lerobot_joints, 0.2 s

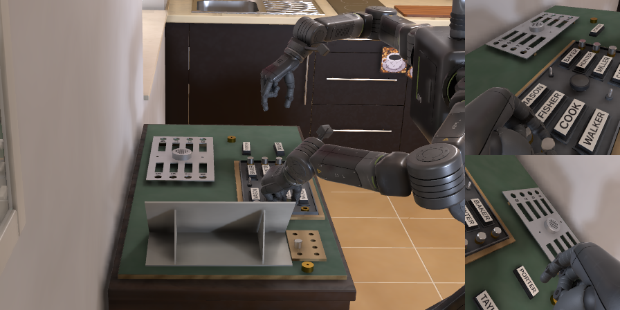R joints 87 83 -82 126 78 -57 21, 407 -297 144, 1 0 -100, 90 43 1, 35, tips 15 12 125, 15 81 126, 6 44 74, -10 40 66, -21 39 59. L joints 73 61 -87 111 99 -37 12, 408 127 52, -30 -40 -86, -80 60 0, 4, tips 15 -34 125, 16 -60 126, 7 -45 63, -10 -42 56, -22 -42 51. Torso joints 282. Base. Camera 607 1761 804, -4 -93 -37, -100 3 3
{"right_j1.pos": 86.5, "right_j2.pos": 83.2, "right_j3.pos": -81.6, "right_j4.pos": 126.1, "right_j5.pos": 78.1, "right_j6.pos": -56.8, "right_j7.pos": 21.0, "right_grip.pos": 36, "right_thumb_x.pos": 14.8, "right_thumb_y.pos": 12.5, "right_thumb_z.pos": 124.6, "right_index_x.pos": 15.3, "right_index_y.pos": 80.9, "right_index_z.pos": 125.7, "right_middle_x.pos": 6.0, "right_middle_y.pos": 43.5, "right_middle_z.pos": 74.3, "right_ring_x.pos": -9.7, "right_ring_y.pos": 40.4, "right_ring_z.pos": 65.8, "right_little_x.pos": -21.4, "right_little_y.pos": 38.9, "right_little_z.pos": 59.5, "left_j1.pos": 72.6, "left_j2.pos": 60.9, "left_j3.pos": -87.1, "left_j4.pos": 111.3, "left_j5.pos": 98.6, "left_j6.pos": -37.3, "left_j7.pos": 11.6, "left_grip.pos": 4, "left_thumb_x.pos": 14.9, "left_thumb_y.pos": -33.7, "left_thumb_z.pos": 124.9, "left_index_x.pos": 15.8, "left_index_y.pos": -60.4, "left_index_z.pos": 126.0, "left_middle_x.pos": 6.6, "left_middle_y.pos": -45.2, "left_middle_z.pos": 62.9, "left_ring_x.pos": -10.1, "left_ring_y.pos": -42.3, "left_ring_z.pos": 56.1, "left_little_x.pos": -21.9, "left_little_y.pos": -41.8, "left_little_z.pos": 51.0, "t1.pos": 282.0, "forward.pos": 0.0, "left.pos": 0.0, "turn_left.pos": 0.0}

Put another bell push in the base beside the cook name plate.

{"right_j1.pos": 86.5, "right_j2.pos": 83.2, "right_j3.pos": -81.6, "right_j4.pos": 126.1, "right_j5.pos": 78.1, "right_j6.pos": -56.8, "right_j7.pos": 21.0, "right_grip.pos": 36, "right_thumb_x.pos": 14.9, "right_thumb_y.pos": 11.7, "right_thumb_z.pos": 124.7, "right_index_x.pos": 15.3, "right_index_y.pos": 81.1, "right_index_z.pos": 125.7, "right_middle_x.pos": 5.7, "right_middle_y.pos": 43.7, "right_middle_z.pos": 73.9, "right_ring_x.pos": -9.8, "right_ring_y.pos": 40.3, "right_ring_z.pos": 65.6, "right_little_x.pos": -21.3, "right_little_y.pos": 38.9, "right_little_z.pos": 59.2, "left_j1.pos": 70.5, "left_j2.pos": 61.6, "left_j3.pos": -86.2, "left_j4.pos": 110.9, "left_j5.pos": 100.6, "left_j6.pos": -34.7, "left_j7.pos": 7.7, "left_grip.pos": 0, "left_thumb_x.pos": 16.4, "left_thumb_y.pos": -46.6, "left_thumb_z.pos": 120.9, "left_index_x.pos": 17.2, "left_index_y.pos": -48.3, "left_index_z.pos": 121.4, "left_middle_x.pos": 6.5, "left_middle_y.pos": -45.2, "left_middle_z.pos": 62.9, "left_ring_x.pos": -10.6, "left_ring_y.pos": -41.8, "left_ring_z.pos": 56.6, "left_little_x.pos": -21.3, "left_little_y.pos": -41.2, "left_little_z.pos": 50.9, "t1.pos": 282.0, "forward.pos": 0.1, "left.pos": 0.0, "turn_left.pos": 0.0}
